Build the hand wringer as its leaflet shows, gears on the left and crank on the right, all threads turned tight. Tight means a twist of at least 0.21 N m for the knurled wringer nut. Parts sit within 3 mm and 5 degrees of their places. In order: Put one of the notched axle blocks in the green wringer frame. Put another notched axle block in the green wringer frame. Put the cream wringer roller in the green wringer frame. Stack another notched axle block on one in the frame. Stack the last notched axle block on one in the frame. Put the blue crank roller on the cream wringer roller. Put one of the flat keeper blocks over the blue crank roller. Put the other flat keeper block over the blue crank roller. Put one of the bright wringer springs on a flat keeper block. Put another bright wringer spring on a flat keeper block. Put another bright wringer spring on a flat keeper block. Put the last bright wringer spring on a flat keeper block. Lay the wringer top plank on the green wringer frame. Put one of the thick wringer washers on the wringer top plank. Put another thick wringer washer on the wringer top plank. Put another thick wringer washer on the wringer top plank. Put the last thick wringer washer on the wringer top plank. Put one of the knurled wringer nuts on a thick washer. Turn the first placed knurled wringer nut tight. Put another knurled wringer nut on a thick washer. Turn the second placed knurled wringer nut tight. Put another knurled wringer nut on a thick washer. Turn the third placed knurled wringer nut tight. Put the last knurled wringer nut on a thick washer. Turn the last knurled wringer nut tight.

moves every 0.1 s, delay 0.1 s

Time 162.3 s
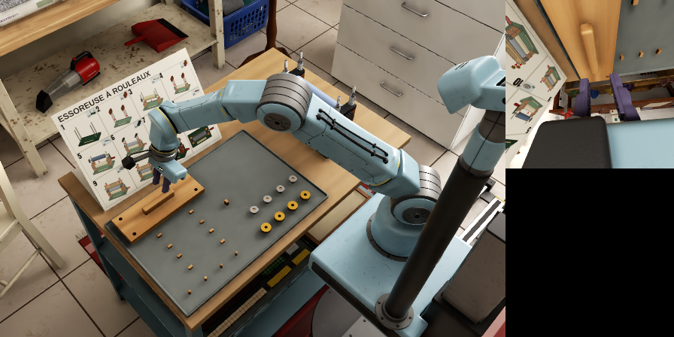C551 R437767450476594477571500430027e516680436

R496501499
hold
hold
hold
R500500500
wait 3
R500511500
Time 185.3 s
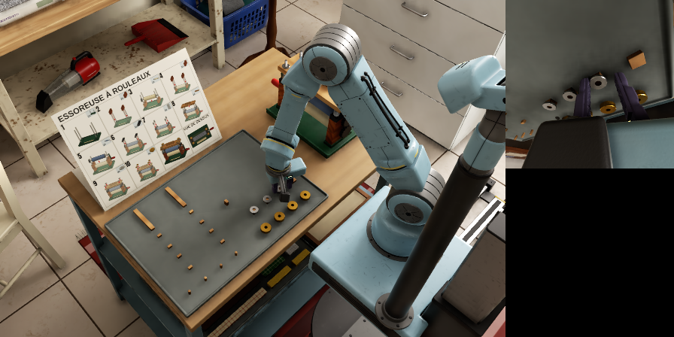C551 R519789462500600500593500537033e541660451

hold
hold
hold
hold
hold
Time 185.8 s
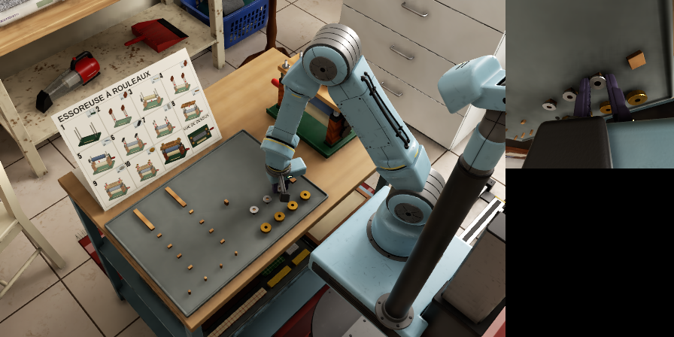C551 R519789462500600500593500537021e541660451

hold
hold
R500488501
R500475503
R502463510500499500500
R503459519500498500500
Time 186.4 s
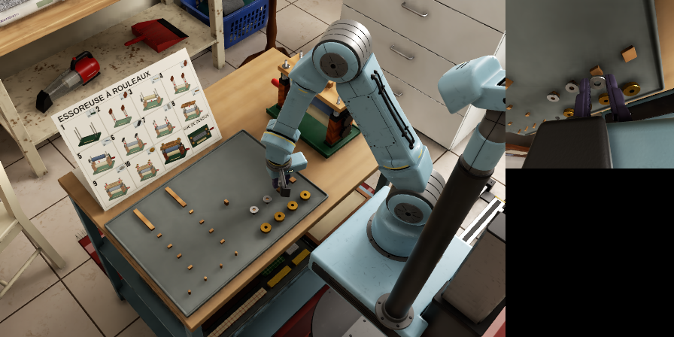C551 R519782463500600500593500537021e545657450

R505460529500497500500
R505465536499496500500e533488509
R506471541499495500500
R507475544500495500500
R507477545501495500500
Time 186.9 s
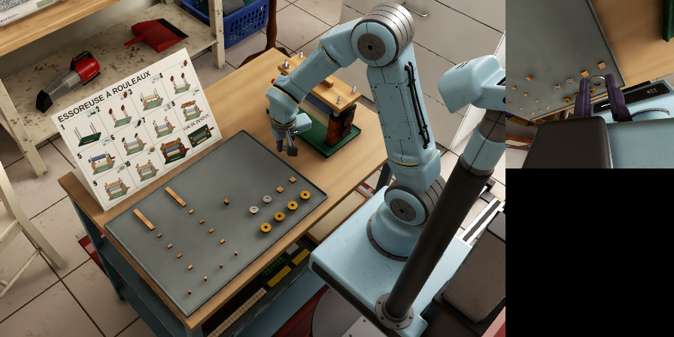C551 R522763481500600500590500543021e563648452

R507478546500495500500
R508478547500495500500
R508478547500495500500
R507478546500495500500
R507478546501495500500
